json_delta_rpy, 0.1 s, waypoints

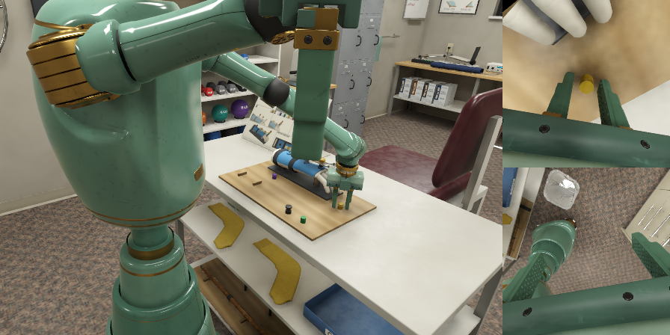R 397 -437 535, 0 0 -100, 0 -100 0, 110. L 527 314 25, 0 1 -100, 100 -3 0, 31. Base. Camera 397 -725 620, -15 89 -42, 98 18 3

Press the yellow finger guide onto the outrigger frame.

{"right": {"position": {"x": 0.2, "y": -0.2, "z": -0.7}, "rotation": {"roll": 0.0, "pitch": 0.3, "yaw": 0.0}}, "left": {"position": {"x": 0.1, "y": -0.4, "z": -0.2}, "grip": 0.07}, "base": {"forward": 0.1, "left": 0.1, "turn_left": 0.0}}
